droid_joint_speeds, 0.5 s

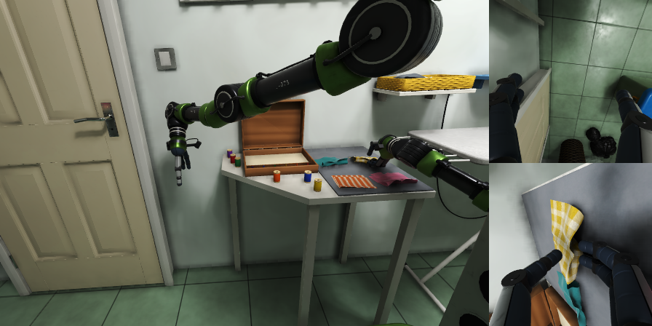R joints -22 -13 118 -53 -28 -129, 567 -109 818, 74 1 -67, -67 1 -74, 22, tips 0 -20 145, 12 19 146, -12 19 146. L joints 42 65 21 -28 -115 -47, 529 682 818, 0 0 -100, -100 0 0, 126, tips 0 75 145, 12 -74 147, -12 -74 147. Torso joints 494. Base. Camera -313 480 1200, 92 -5 -39, -7 -100 -4

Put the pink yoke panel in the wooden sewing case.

[-0.05, -0.06, 0.17, 0.17, -0.17, -0.18, 0.76, 0.000, -0.005, -0.001, 0.000, 0.003, 0.000, 0.000, 0.005, 0.000, 0.00, 0.00, 0.00, 0.00, 0.00, 0.00, 0.00, 0.000, 0.000, 0.000, 0.000, 0.000, 0.000, 0.000, 0.000, 0.000, 0.000, 0.000, 0.000, 0.000]
